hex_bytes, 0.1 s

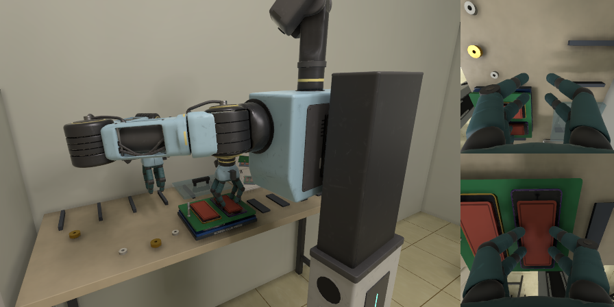R -16 405 828, 0 100 0, 88 0 48, 36, tips 18 -26 131, 19 26 131, -19 26 131, -19 -26 131. L -266 346 815, 1 100 0, -48 0 88, 26, tips 19 21 131, 19 -21 131, -19 -21 131, -19 21 131. Base. Camera 1267, 0 27 96, 100 1 0

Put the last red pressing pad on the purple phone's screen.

800800800800800800D00800800800800800800800800800800800800761866812800800800C51800800800800800800800800800800800800800800800
